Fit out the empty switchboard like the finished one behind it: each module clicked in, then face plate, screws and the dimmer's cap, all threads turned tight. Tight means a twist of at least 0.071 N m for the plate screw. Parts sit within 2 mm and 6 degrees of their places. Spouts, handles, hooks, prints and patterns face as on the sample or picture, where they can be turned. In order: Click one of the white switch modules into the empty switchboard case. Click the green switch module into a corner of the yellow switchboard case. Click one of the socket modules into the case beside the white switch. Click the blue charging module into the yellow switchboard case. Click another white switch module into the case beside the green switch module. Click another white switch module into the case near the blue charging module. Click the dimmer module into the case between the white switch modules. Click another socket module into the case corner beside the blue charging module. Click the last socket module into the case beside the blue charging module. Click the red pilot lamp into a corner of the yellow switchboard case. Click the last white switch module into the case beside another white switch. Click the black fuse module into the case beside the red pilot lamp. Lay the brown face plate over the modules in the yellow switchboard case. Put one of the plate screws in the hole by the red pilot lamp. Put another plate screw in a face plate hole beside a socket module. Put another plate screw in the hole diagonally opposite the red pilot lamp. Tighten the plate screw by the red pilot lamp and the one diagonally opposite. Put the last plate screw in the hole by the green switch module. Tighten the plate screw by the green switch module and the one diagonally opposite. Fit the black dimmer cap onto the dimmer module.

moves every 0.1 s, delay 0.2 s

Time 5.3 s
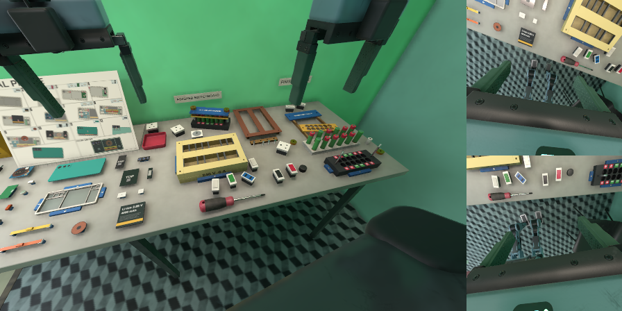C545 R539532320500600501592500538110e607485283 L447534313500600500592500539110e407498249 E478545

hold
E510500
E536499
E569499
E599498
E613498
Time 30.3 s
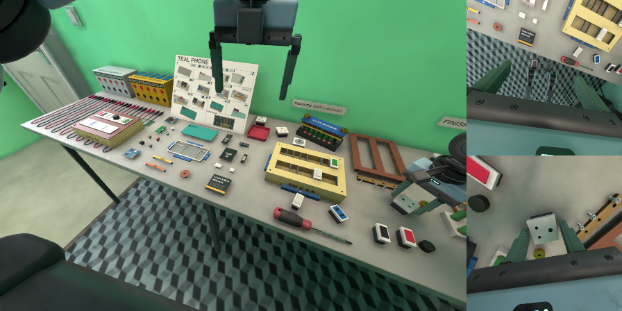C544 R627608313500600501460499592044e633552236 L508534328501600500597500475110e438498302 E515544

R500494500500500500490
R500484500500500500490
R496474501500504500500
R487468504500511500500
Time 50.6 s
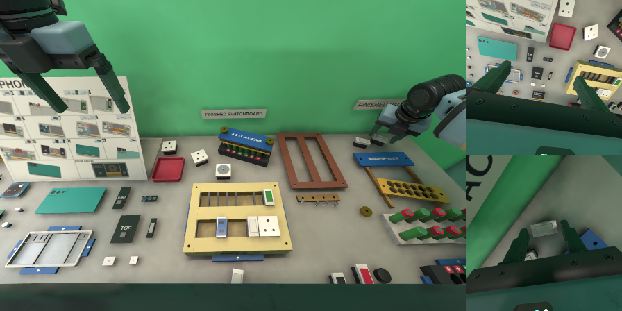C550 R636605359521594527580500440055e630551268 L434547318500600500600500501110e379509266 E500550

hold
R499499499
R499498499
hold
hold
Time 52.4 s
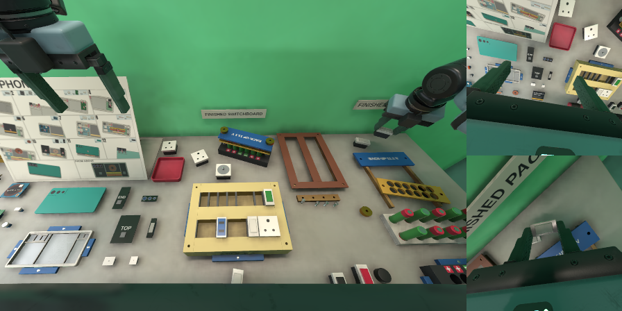C550 R625591354513594532593500462043e634547262 L434547318500600500600500501110e379509266 E500550

R442497471499470501500e507497488
R442499471499470501500
R442498471499470501500
R442497471499470501500
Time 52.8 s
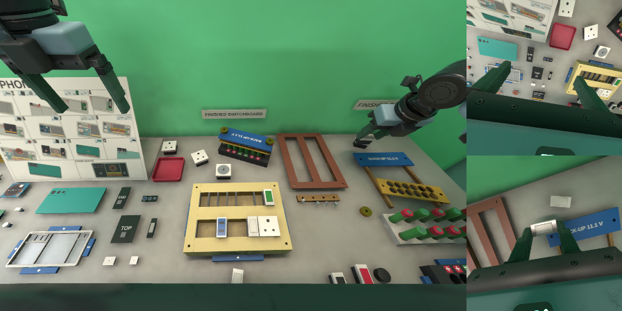C550 R601589342499594534600499505043e638546256 L434547318500600500600500501110e379510266 E500550

R442497470500470501500
R442497470500470501500
R443497470499470500500e493499513
R444497470499470500500
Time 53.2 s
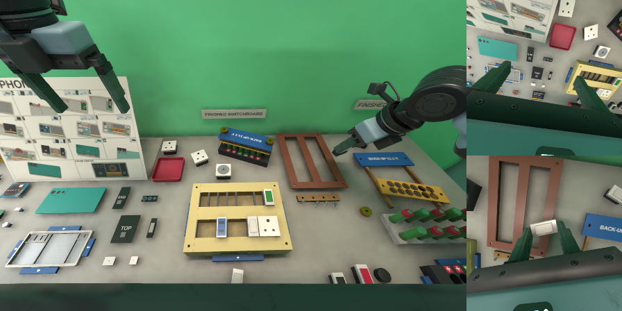C550 R576588330484594531588500548043e637547258 L434547318500600500600500501110e379509266 E500550

R443497470500470501500
R444497469500471501500
R445496469500471500500
R445496469499471500500e475500531
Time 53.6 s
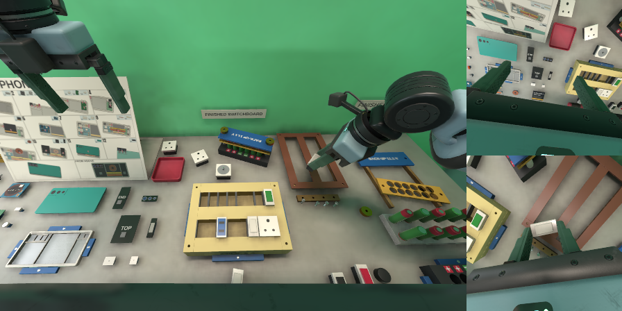C550 R551587317472594520558499581043e631548266 L434547318500600500600500501110e379509266 E500550

R447497471499472500500e471498532
R451497473500473500500
R460500477500477500500
R471506482500482501500
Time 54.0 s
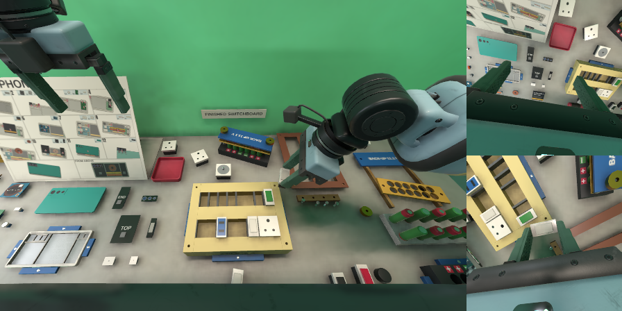C550 R528585304467594507519500598043e619548280 L434547318500600500600500501110e379509266 E500550

R482511489500488501500
R492512495500494500500
R498508499500498500500
R500503501
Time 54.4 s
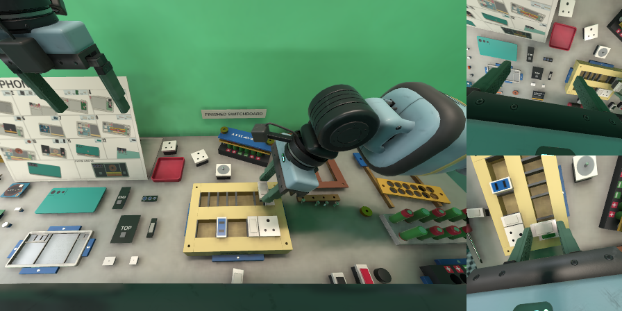C550 R519589298466594500500500600043e612551285 L434547318500600500600500501110e379509266 E500550

hold
hold
hold
R498506501
R497512502
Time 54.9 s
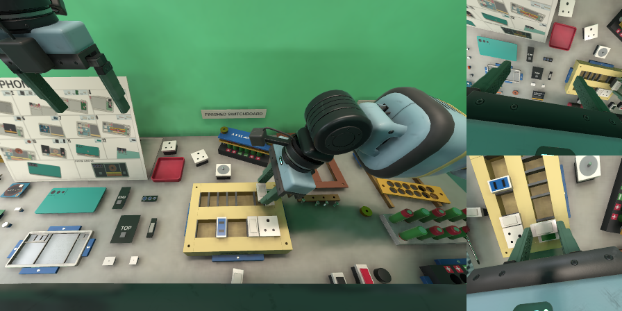C550 R519590299466594500499500600043e612551285 L434547318500600500600500501110e379509266 E500550

R497514502
R499511501
hold
R499503500
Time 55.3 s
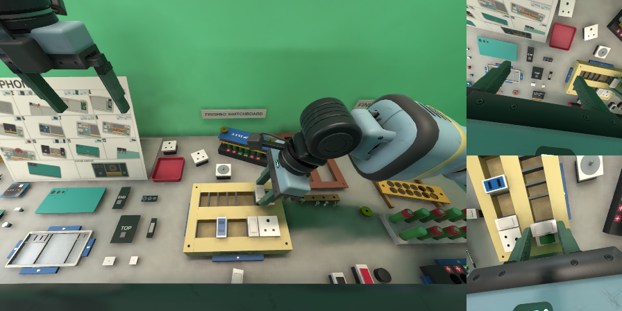C550 R518594299466594500499500600043e611554285 L434547318500600500600500501110e379509266 E500550

hold
hold
R499508500
R499515500
R499519500
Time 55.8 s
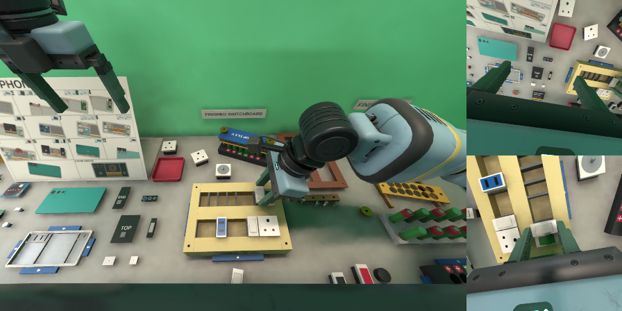C550 R519595300466594500500500600043e611554285 L434547318500600500600500501110e379509266 E500550

R499521500
R499523500
R499522500e499507499
hold
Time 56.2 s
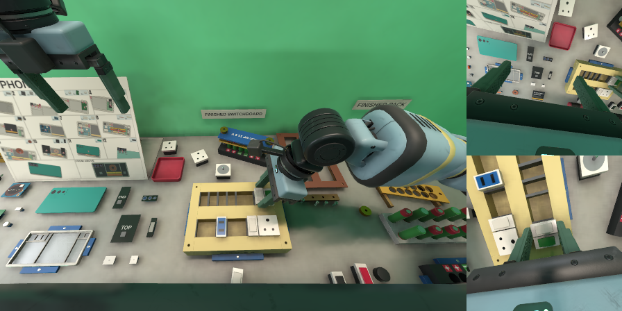C550 R519599300465594501500499600043e612557284 L434547318500600500600500501110e379510267 E500550

hold
hold
R500514500
R500508500
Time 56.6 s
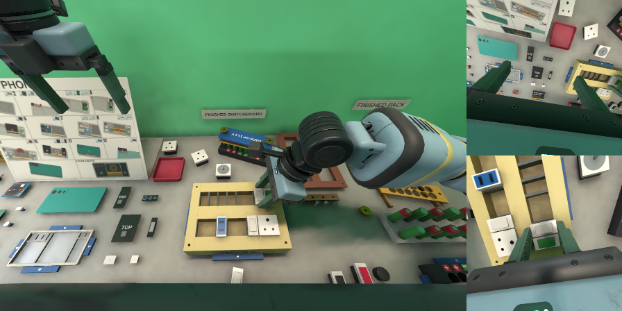C550 R519599300465594501500498600043e612556284 L434547318500600500600500501110e379510267 E500550

R499503500
R499500500
R499499500
hold
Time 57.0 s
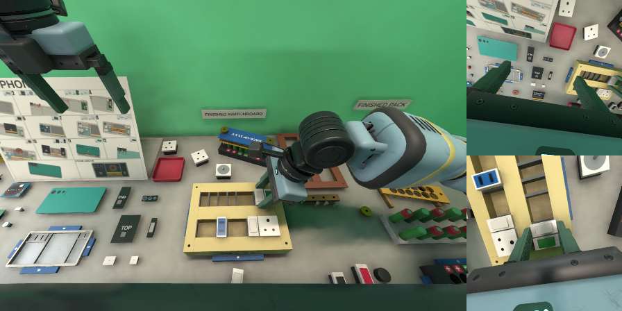C550 R519599300465594501500499600043e612556284 L434547318500600500600500501110e379510266 E500550

hold
R500499500499500500512
hold
hold
hold
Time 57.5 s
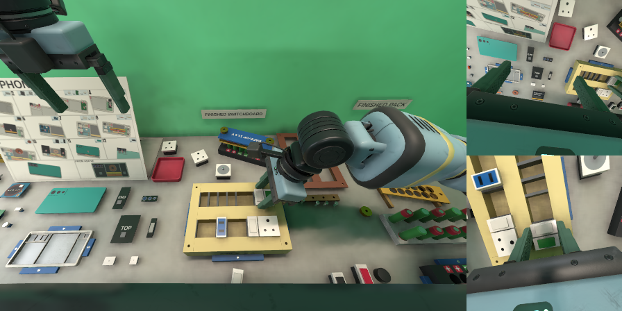C550 R519598300465594501500499600052e612556284 L434547318500600500600500501110e379509266 E500550

R501495500
R502486502499501499500
R510482507499506498500
R522485513500514497500
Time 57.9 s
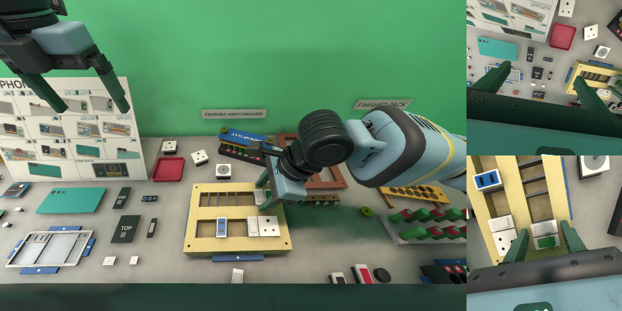C550 R519597300466594500500500600055e612554284 L434547318500600500600500501110e379509266 E500550

R536492521500521497500
R548499528499527496500
R554503532498530495500e526492477
R556505533498531494500e522492479
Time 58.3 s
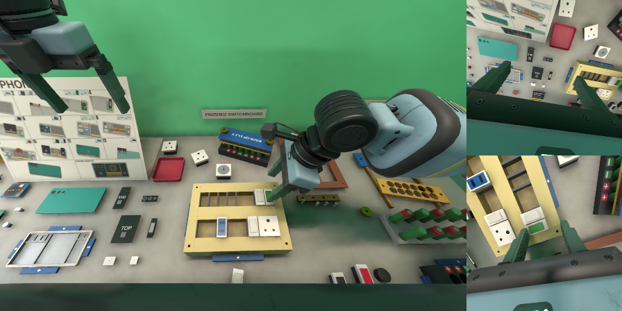C550 R531591307470595507523500597055e620551278 L434547318500600500600500501110e379510266 E500550

R556505532497531494500e519494481
R556505531497531495500
R556504532496531496500
R556504531496531496500
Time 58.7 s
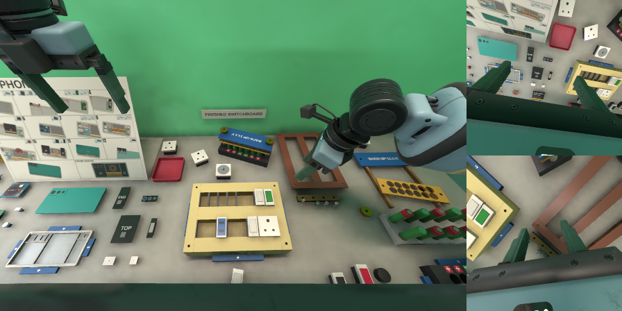C550 R555593320483598514565500576055e629548270 L434547318500600500600500501110e379509266 E500550

R556504531496531496500
R556504531495531497500
R556504530495531498500e498496503
R555504530495530498500e495495507
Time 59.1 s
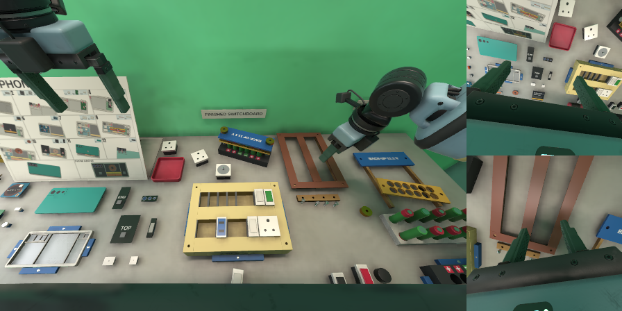C550 R580595334495599512592500538055e630548268 L434547318500600500600500501110e379509266 E500550

R554504530495530498500
R551504528495529499500
R544503525496525500500
R535502521497520500500
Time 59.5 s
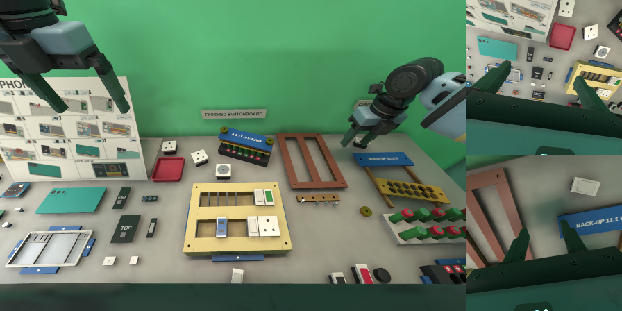C550 R604597346500600505600500493055e627547272 L434547318500600500600500501110e379509266 E500550

R525501515498514500500
R516501510500508500500
R508501506500504499500
R503500503500501499500
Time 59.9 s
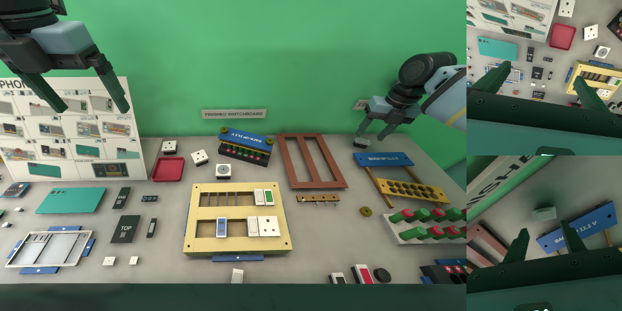C550 R618598353500600500594500466055e622547277 L434547318500600500600500501110e379509266 E500550

hold
hold
R498506501
R496513502
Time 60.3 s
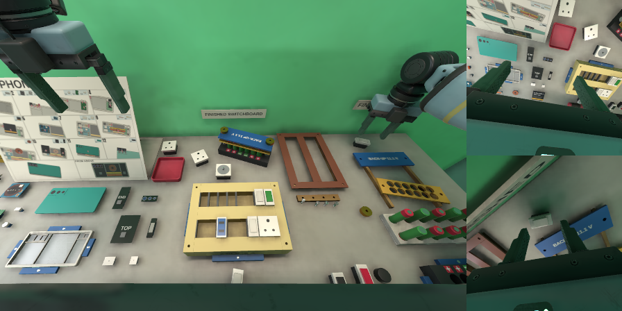C550 R619598354500600500594500465055e621547278 L434547318500600500600500501110e379509266 E500550

R496518502
R498517502
R499514501
R499508500
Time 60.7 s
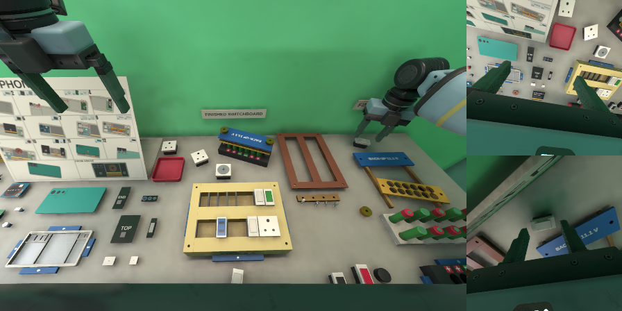C550 R618603355500600500594500465055e620549279 L434547318500600500600500501110e379509266 E500550

R500504500
R500501500
hold
hold
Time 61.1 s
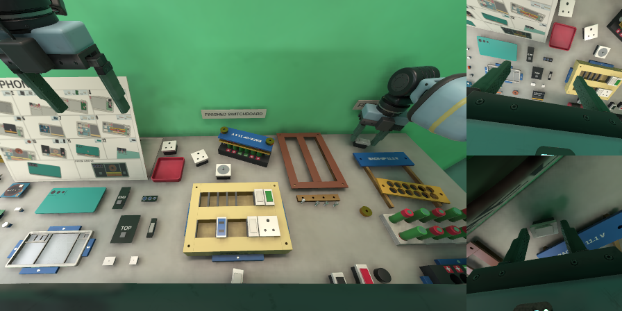C550 R618606355500600500594499465055e620551279 L434547318500600500600500501110e379509266 E500550

R500500500500500500460
R500500500500500500460
R500500500500500500460
R500500500500500500490
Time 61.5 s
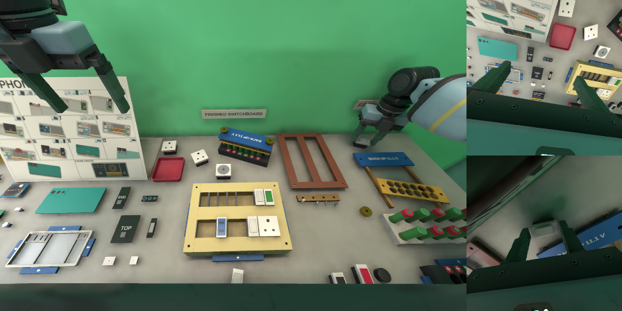C550 R618606355500600500594500465044e620551279 L434547318500600500600500501110e379509266 E500550

R500498500500500500490
R500490500500500500490e501492500
R499480500500499500500
R493471497500493500500
